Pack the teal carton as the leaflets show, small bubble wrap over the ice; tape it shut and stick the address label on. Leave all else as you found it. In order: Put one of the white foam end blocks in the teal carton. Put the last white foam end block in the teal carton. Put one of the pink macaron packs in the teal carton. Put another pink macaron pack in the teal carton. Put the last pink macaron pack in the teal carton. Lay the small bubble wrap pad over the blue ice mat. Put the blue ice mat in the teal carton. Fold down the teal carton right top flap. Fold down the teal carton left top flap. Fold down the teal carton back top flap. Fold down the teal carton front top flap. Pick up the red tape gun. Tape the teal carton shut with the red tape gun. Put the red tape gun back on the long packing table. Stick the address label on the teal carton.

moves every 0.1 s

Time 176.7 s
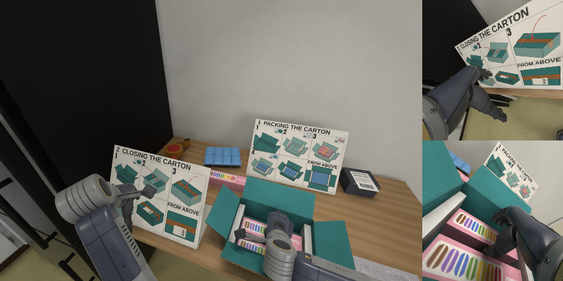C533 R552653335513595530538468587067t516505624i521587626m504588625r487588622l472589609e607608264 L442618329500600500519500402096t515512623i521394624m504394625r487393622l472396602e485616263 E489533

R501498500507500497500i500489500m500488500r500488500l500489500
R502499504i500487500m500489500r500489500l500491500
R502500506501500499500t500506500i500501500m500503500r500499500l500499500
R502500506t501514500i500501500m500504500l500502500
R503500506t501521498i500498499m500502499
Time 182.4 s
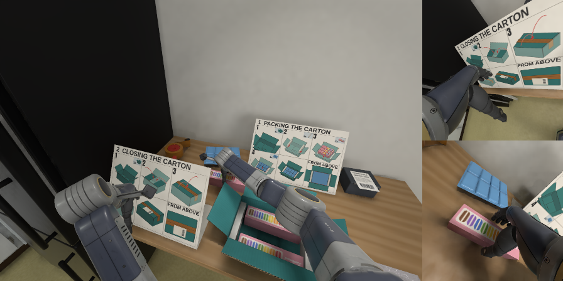C534 R520658405500600500532500595076t515501625i521592625m504592626r487593622l472591608e554595314 L442618329500600500519500402096t515512623i521394624m504394625r487393622l472396602e485616263 E489533

Rt500503500m500495500r500496500l500491501
Rt500503500i500495500m500495500r500496500l500495500
Rt500503500i500495500m500495500r500496500l500495500
Rt500503500i500495500m500495500r500496500l500495500
Rt500504500i500495500m500495500r500495500l500495500
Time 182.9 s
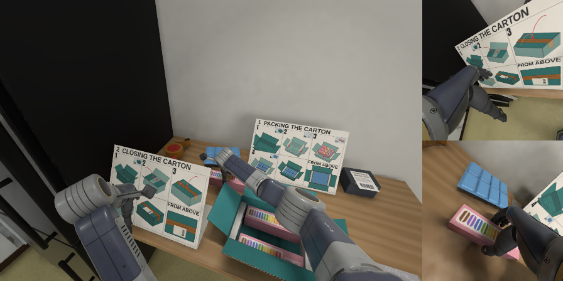C534 R520658405500600500532500595062t515506625i521583625m504583626r487586622l472578609e554595314 L442618329500600500519500402096t515512623i521394624m504394625r487393622l472396602e485616263 E489533

Rt500504500i500495500m500495500r500495500l500495500
Rt500504500i500495500m500494500r500495500l500495500
Rt500504500i500495500m500494500r500495500l500495500
Rt500504500i500495500m500499500r500495500l500495500
Rt500503500i500499500m500499499r500492500l500502500
